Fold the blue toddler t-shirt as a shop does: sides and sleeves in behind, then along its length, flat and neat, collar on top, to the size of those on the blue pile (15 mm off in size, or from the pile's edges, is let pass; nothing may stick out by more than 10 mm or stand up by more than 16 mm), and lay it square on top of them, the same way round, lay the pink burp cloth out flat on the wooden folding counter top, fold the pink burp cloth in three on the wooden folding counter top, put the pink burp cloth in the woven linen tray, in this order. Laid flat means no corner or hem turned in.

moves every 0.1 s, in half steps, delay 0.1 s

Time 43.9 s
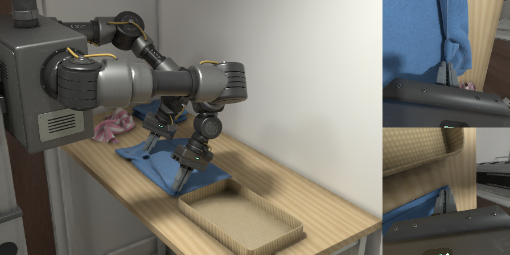C523 R487709611456584469432446451003e523613583 L459708677453588498412453495003e446605690

R500500500500500500510 L500498500500500500510
R500498500
hold
hold
R502500501498500499497 L503500500
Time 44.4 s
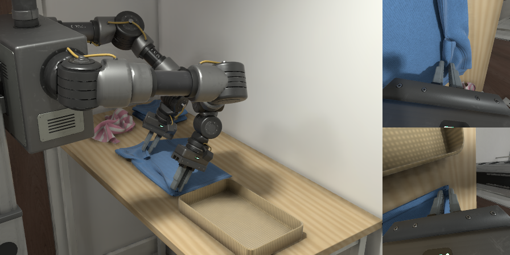C523 R487708611456584469432446451013e523613583 L459708677453588498412453495013e446605690

R505498503 L506498502
R505498503 L507498500
R505498503500500500507 L507498500500500500505
R505496503 L507498500
R507496505500500500513 L507496500500500500507
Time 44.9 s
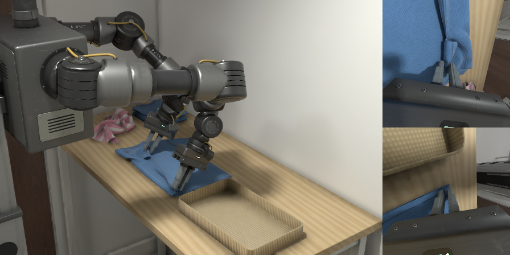C523 R488708612456584468432446451010e523612584 L460708677453588497412453495017e446605689

R507496505 L507496500
R507498505 L507496500
R508498506 L510498500
R511498508 L514498500
R513500509 L514500500
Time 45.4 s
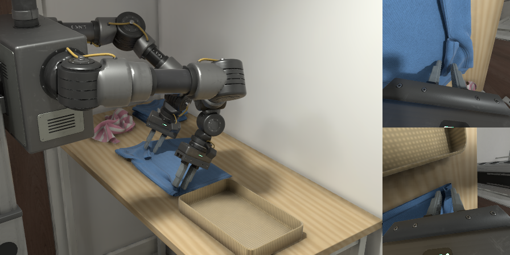C523 R490707613456584468432446451023e522612585 L463707677453588497412453495024e447605687

R513500509 L516500502
R513500509 L516500502
R510500510 L514500500
R508500506 L510500500
hold
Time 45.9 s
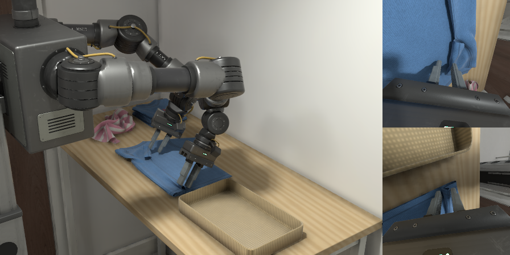C523 R493707616456584468432446451023e521611588 L467707677453588497412453496024e449607682

hold
hold
R497502500506500492505 L490500497501498491506
R499502502510500485510 L481498496502498484512
R499502502514500480500 L479496495501496478500
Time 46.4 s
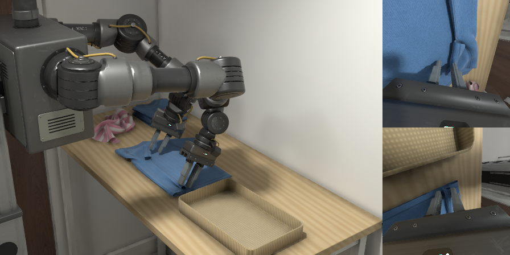C523 R494708616459586470430449450023e521611587 L466707677456590498410456494030e448606684

R499500502515500479512 L480496493501496478505
R499502502517500480500e514484473 L483498493501496478500
R502502501516500482503 L487498494501498478503
R502502501514500480500 L491498496501498478500
R502502501514500480500 L492500497501496478500
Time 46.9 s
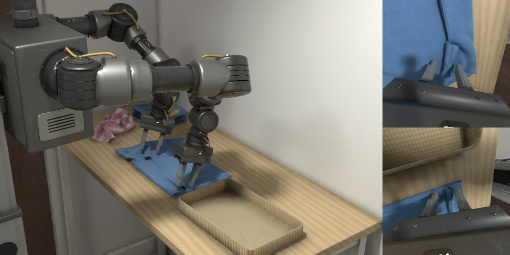C523 R494708616475595482423469445039e525608580 L462707676474597498404474492044e439601701

R500500503514500480500 L495500497501496478500
R500500503514500480500 L498500499502498480500
R502502501512500484500 L501504498502498484500
R502506501509500487500 L503510500501498488500
R502510501508500489500 L503514500500500490500
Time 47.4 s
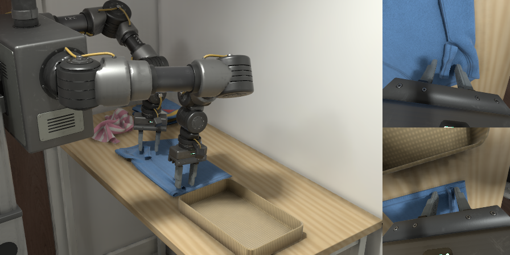C523 R494709617491599493419488442039e526607577 L461707675491600499401491489044e433600709

R502510501507500490500 L502516501500500490500
R502508501507500490500 L502514501501500491500
R502506501507500490500 L502512501501500491500
R501506498505500493500
R503504500 L503502500
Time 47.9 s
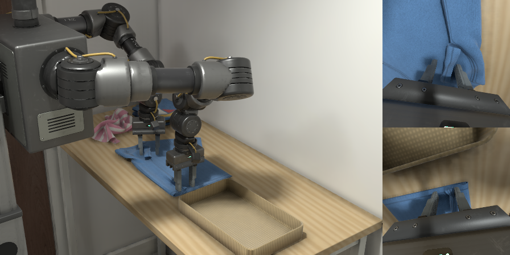C523 R495711617499600500419499442039e526608577 L462711675499600500401499489044e431603711

R503500502 L506500499501500498500e502494497
R505500503 L507500500e507496493
R507500505 L509500501e507498493
R507500505 L512500501e502500497
R510496507 L518496503e503496495
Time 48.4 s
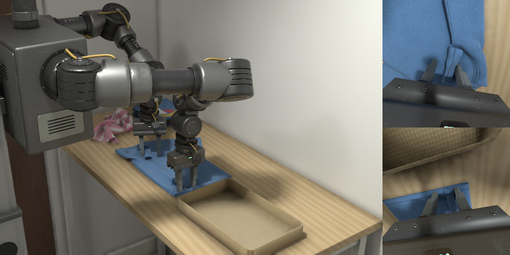C523 R496711618500600500419500442039e526609577 L464711675500600500401500489044e432603711

R510502507 L516502502e505500493
R511502508 L519502501
R515500510 L520500502
R515500510 L525498503
R515500510 L525500503
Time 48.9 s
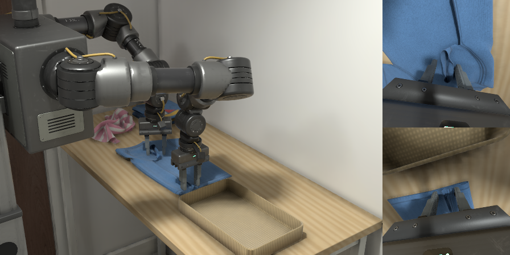C523 R499711620500600500419500442039e526608577 L469711676500600500401500489044e433603709

R516500512 L526500501
R518500513 L528500502
R520500514 L530500502
R520500514 L528500502
R513498509 L519498501
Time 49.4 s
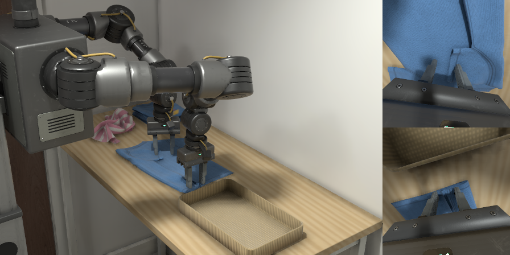C523 R503711623500600500419500442039e526608578 L476711677500600500401500489044e436603705

hold
R500500500 L502500501
hold
hold
R500492500 L500492500
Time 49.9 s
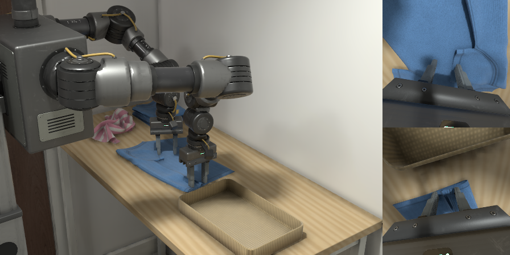C523 R505711624500600500419500442039e526608578 L477711677500600500401500489044e437604704

R500484500 L500482500
R502476501 L500476500
R502474501 L500476500
R500474503 L502474501
R502474501 L502472504
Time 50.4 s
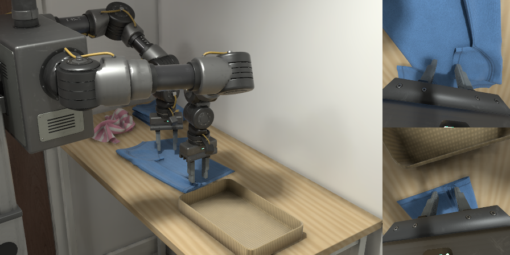C523 R505706624500600500419500442039e526605578 L478706677500600500401500489044e437601705

R507470505500498500500 L505470506
R511468508500496500500 L509468509e499470502
R517466514500494500500 L516466516
R525464520500494500497 L520466524500498500496
R535464527 L527464534
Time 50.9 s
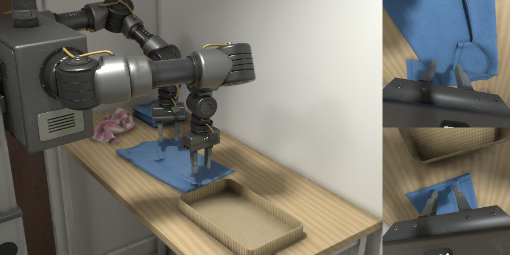C523 R508698626500600500421500439039e527599577 L480698680500600500401500489044e436594705

R543462533500496500500 L533462540500498500493
R548460536500494500500 L540458548
R553456540500494500500 L542456552500498500497
R558454543500496500500 L544454556
R558456543500496500500 L544456556
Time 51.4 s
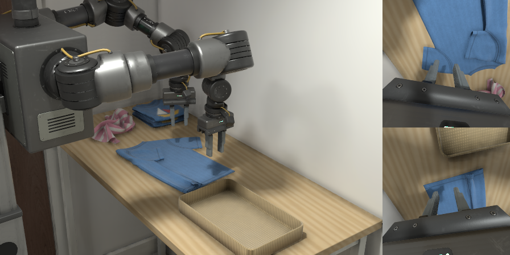C523 R519688635500600500423500436036e525592581 L489688691500600500401500487034e436589704

R538470529501496498497 L529472538
L512490514
hold
R498500499
hold
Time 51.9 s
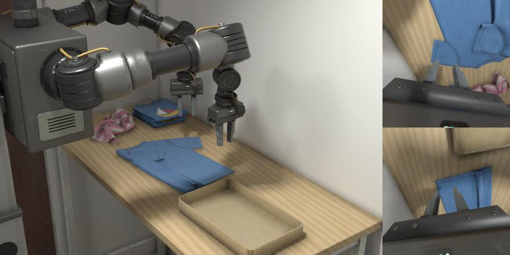C523 R526683640500600501424500434033e523588584 L494683697500600500401500487034e438587702

hold
L499500502
hold
hold
hold
R502512504500500500494 L503512502500500500493
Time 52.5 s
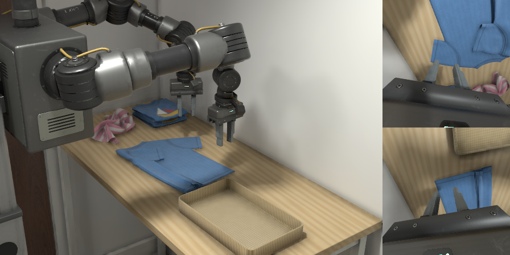C523 R526683640500600501424500435033e523588584 L494683697500600500401500487034e438587702

R505524506 L508524506
R507538510 L513538509
R509544511 L516546512
R508552513 L518552513
R510554514500500500500 L518554513
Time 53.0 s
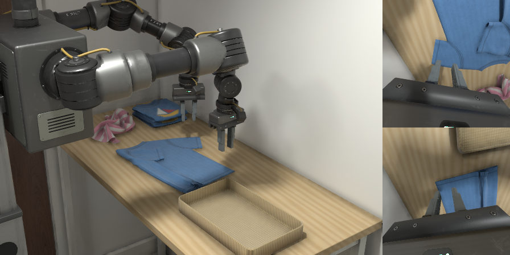C523 R527690642500600500424500435027e522593587 L496690699500600500401500487027e440593699

R510558514 L518556513e517568473
R511558515 L517558514e518574468
R510552514 L515556513e518566461
R508548513 L515550513500502500500e519558452
R506540509 L516540509
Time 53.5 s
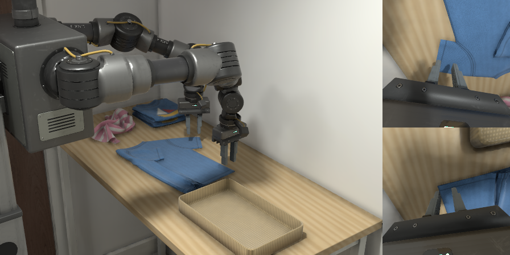C523 R530704646500600500424500435027e518604594 L501704703500600500401500487027e444609691

R504530508 L513530506
R504516505 L508516503
hold
hold
hold
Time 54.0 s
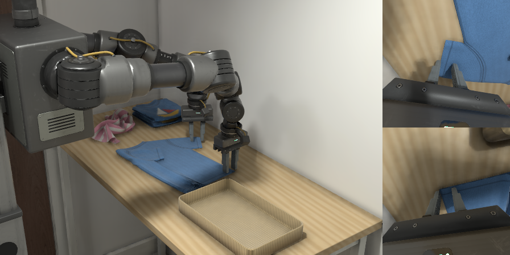C523 R531711648500600500424500435027e516610597 L503711704500600500401500488027e447618683

hold
R500500500 L497502500
R497504498 L497506500
R497508498 L497510500
R497508498 L498508499
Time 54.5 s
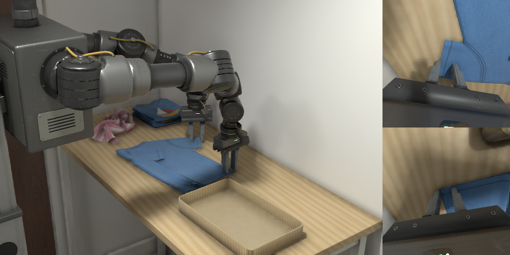C523 R530712648500600500424500435027e516610597 L503711704500600500401500488027e447618683

R500506500 L498508499
R500506500 L498506499
R500506500 L498506499
hold
R500506500 L500508500
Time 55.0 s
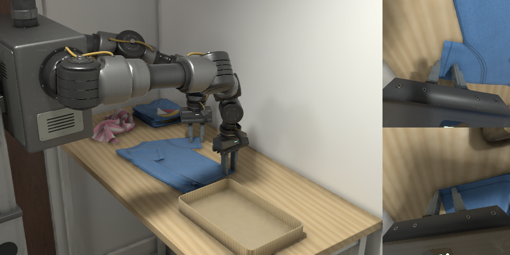C523 R530712648500600500424500435027e515611597 L503712704500600500401500488027e447619683

hold
L500506500
R500508500
R498508499500498500494 L497506500500500500494
hold
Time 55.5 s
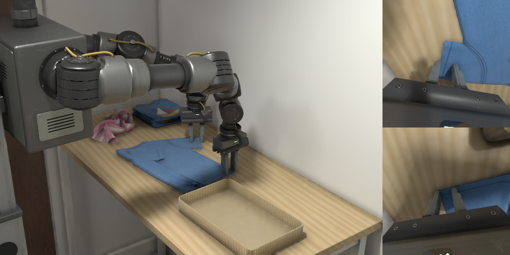C523 R530712647500600500424500435027e515611597 L503712704500600500401500488027e447619682

R497506498500500500490 L496506499500500500490
R498506499 L496506499
R498506496500500500496 L494506501499500502495
L493506500
R497506498500500500496 L493508500499500502496
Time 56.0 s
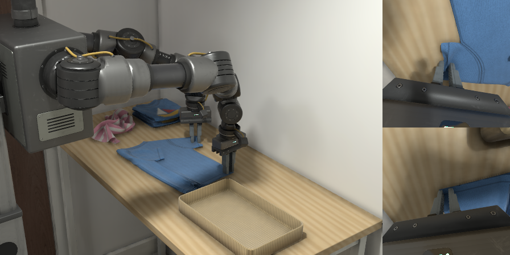C523 R530712647500600500425500434012e516610596 L502712704500600500401500488013e446618685

R495506497 L493506500
R495506497500500500497 L493506500500500500497
R498506496 L493508500
R498508496
R496506495499500502500 L493506500
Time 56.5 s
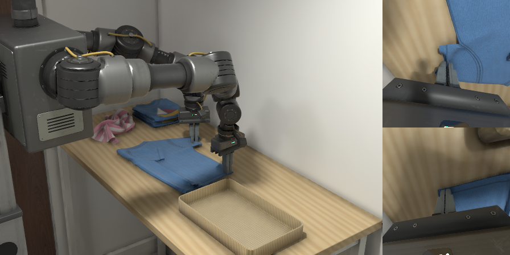C523 R529712646501600500425501434000e517610595 L501712704501600500401501488004e445616688

hold
hold
hold
hold
R498508499
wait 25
R498502499
R498498499 L497504500
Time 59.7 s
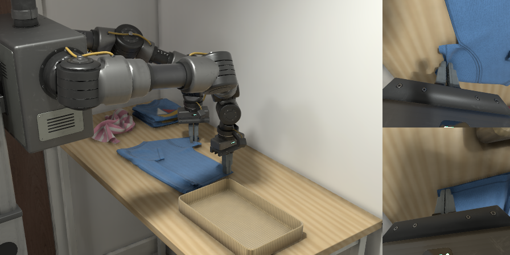C523 R528712646501600500425500434000e517610595 L500712704501600500401501488004e445616689

R500494500 L497502500
R500490500500500500536 L497498500
R497492498 L497496500
R495498497 L498494499
L498494499
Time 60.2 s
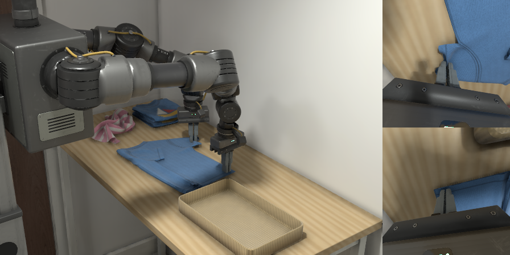C523 R528711646500600500425500434009e517609594 L500712704500600500401500488004e444615690

R500500497 L500492500
hold
L500494500
L500494500
L500494500
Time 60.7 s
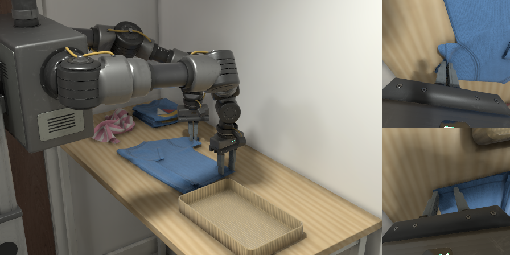C523 R528711645500600500425500434036e518608594 L500710704500600500401500488004e444614690

hold
hold
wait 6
R502502504500500500496
R510504510
R512508511
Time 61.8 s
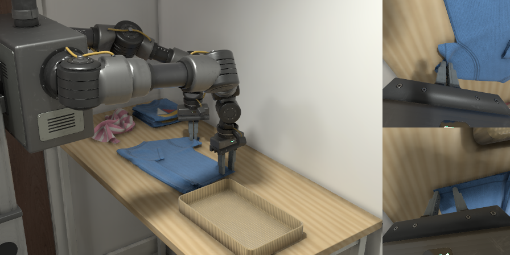C523 R528711646500600500425500434032e517609594 L500710704500600500401500488004e444613691

R507510507
R502510501
R500508500
hold
hold
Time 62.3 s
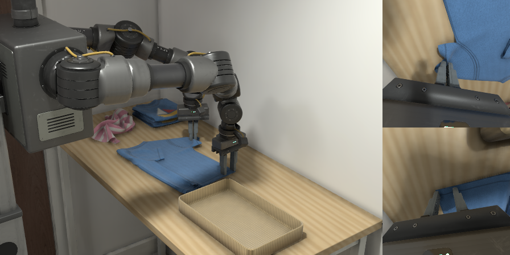C523 R529712647500600500425500434032e516610596 L500710704501600500401500488004e444613691

hold
hold
hold
R500506500
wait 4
R500506497500500500497
hold
R497506498500500500490
R498506496500500500490
R498506496500500500497
hold
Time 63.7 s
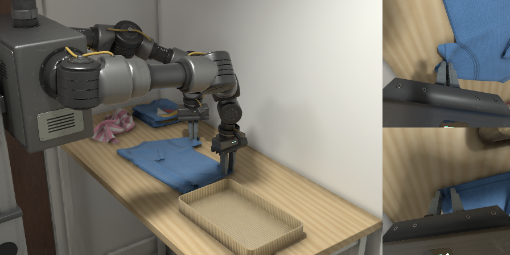C523 R529712647500600500425500434022e516610596 L500710704500600500401500488004e444613691

R497506498500500500497
hold
R498506496500500500495
R498506496
R498508496500500500497
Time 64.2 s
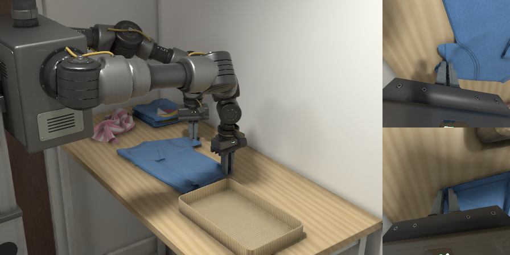C523 R529712646500600500425500434011e516610596 L500710704500600500401500488004e444613691

R496506495
R496506495500500500497
hold
R498508496
R496508495
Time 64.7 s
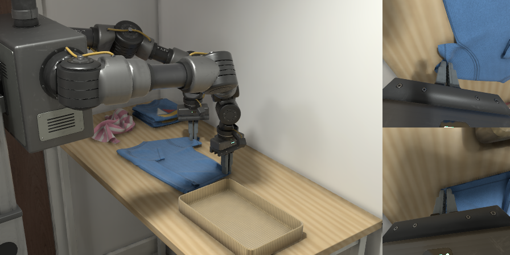C523 R528712646500600500425500434005e517610595 L500710704500600500401500488004e444613691

R496506495
R498506496500500500490
hold
hold
R498508499
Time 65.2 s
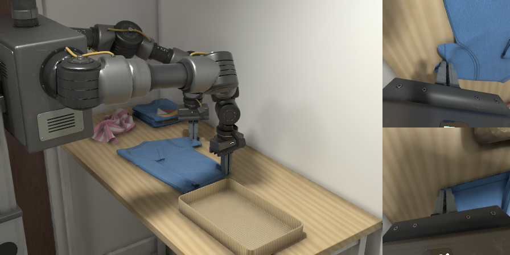C523 R528712645501600500425501434004e517610594 L500710704500600500401500488004e444613691

hold
hold
R498506499 L500496500504500501500
R497506498503500500500 L500490500509500501500
R498504496504500498500 L500486500513498502500
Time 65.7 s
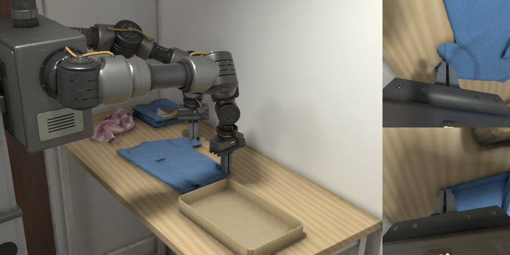C523 R528712645501600500425501434004e517610594 L500709704500600502401500488004e444613691

R498502496505500496500 L500486497514498500500e504494498
R498500499503500495500 L498484496516498502500
R498498499503500495500 L495482497519496501500
R498496499505500493500 L493480495520496502500
R498494499507500493500 L492476494522494501500
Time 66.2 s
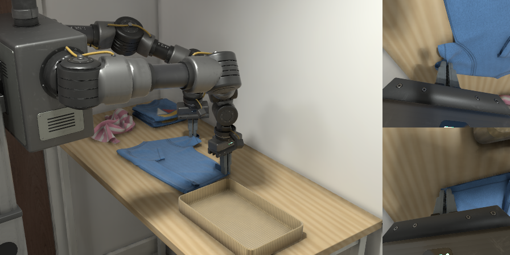C523 R527712645505600504425506434004e519609592 L499705703499599516401501486004e445610690

R497494498507500493500 L489476492522492501500
R497492498507500493500 L487476491523490499500
R497492498507500493500 L485476490524488500500
R497492498506500492500 L483476486524488500500e512480472
R496492495506500492500 L478478482523486499500
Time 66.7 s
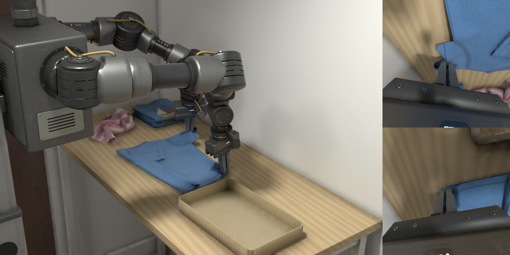C523 R527710644511599510426514435004e522607587 L496699701497594535403505478004e447605688

R495492494506500492500 L476478483524482497500
R495492494509500491500 L472480480522480496500
R493492495509500491500 L472484478521478495500e511492466
R493492495509500491500 L472486478520476492500e514490463
R492494494507500490500 L469486475520476492500e514488459
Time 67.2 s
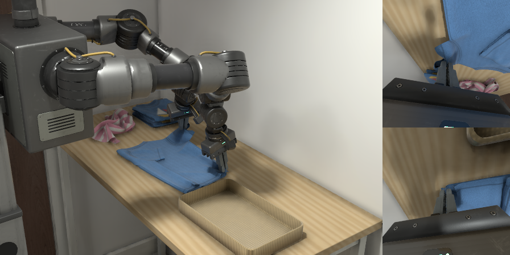C523 R525708643518597516427524436004e524606583 L490694696493585552408514464004e450602681

R491496491507500490500 L467490474519476491500e512492462
R492494494509500491500e501502491 L465492473515474489500e511486464
R493496493509500491500 L463498476512472486500e509486470
R492494494510500490500 L466498476512474484500e508484471
R490500493509500491500 L465506473509474484500e506494477
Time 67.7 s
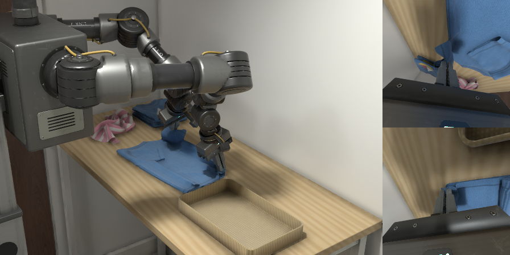C523 R524707641526594523429534438004e525605580 L481692690488578561420529447004e453598672

R492496494509500491500 L467506474507474483500e504496483
R495498494507500490500e502504494 L467510477505476479500e501496491
R493498495507500490500e502500497 L472510480504480481500e500496500
Re502504497 L482508487502486487500
hold
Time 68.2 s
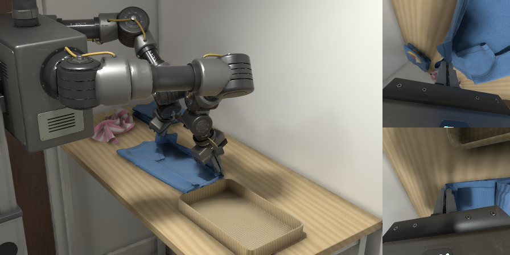C523 R522706640533590529433544441003e526606578 L474694683488577563438544435004e453597668

hold
hold
hold
hold
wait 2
R498500499503500495500 L490508493500492490500
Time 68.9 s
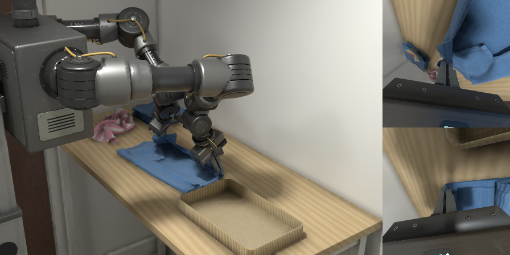C523 R522706640533590529432544441003e526607578 L473694683488577563439545434004e453598668

R496500495507500493500 L480514486498486482500
R495502494509500491500 L476518483499484477500
R495502497507500490500 L480520483497486476500
R495504497506500492500 L483522486497488476500
R497504498506500492500 L485522490496488478500
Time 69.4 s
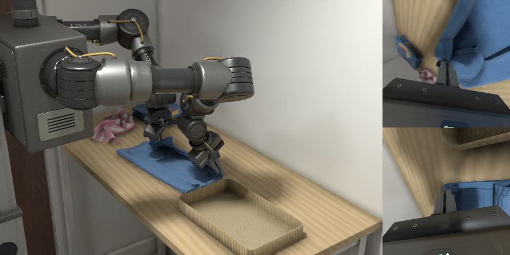C523 R521707639539586534436551443003e526608577 L469698680495579561455553428004e453600671

R497504498506500495500 L489522492496490478500
R497504498506500495500 L490520493496494478500
R498504499505500493500 L492520494497496480500
R498504499505500493500 L493518495496496482500
R497504500505500493500 L497518498496496482500
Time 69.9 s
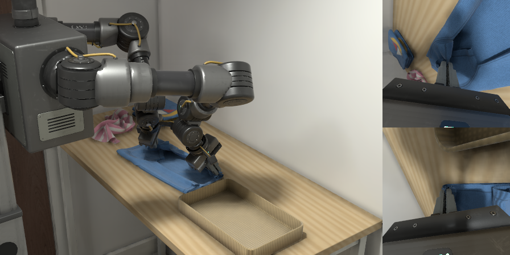C523 R520708639543582538438557446003e526611576 L467704678506581559471558424003e452603675

R500504500505500493500 L497516498496498485500
R500504500 L498514499496500488500
R500502500504500498500 L498510499498500489500
R500500500
L500502500500500497500
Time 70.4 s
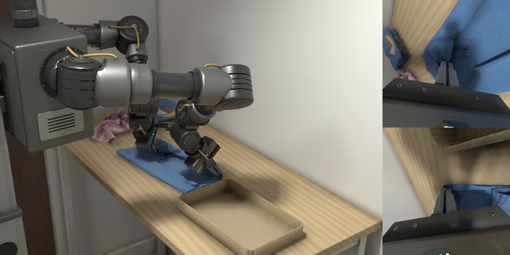C523 R520709639546579540440561448003e526613576 L466707677515581557479559422003e451606677

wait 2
R500500500
R498500499 L498498499
R497498498 L495496497
R495498497 L493496493
R493496495 L491496489
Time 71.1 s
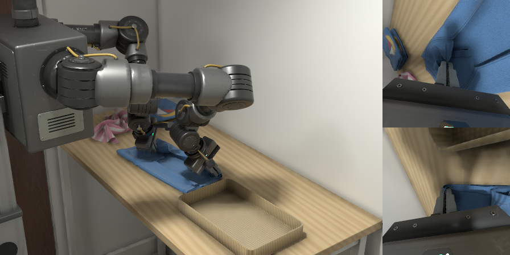C523 R520709638546579541440561448003e526613575 L466707677515581557479559422003e451606677

R493496493 L489496487
R491498491 L486498488
R491500491 L486500488
R492502494 L488504486e506500482
R493502495 L491504489e504502483
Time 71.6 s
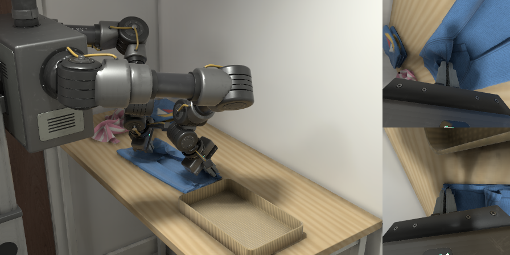C523 R518708637546579541440561448003e526613575 L463706674515581557479559422003e451606675

R493502495 L491504491
R495500497
R497500498 L497502498
hold
hold
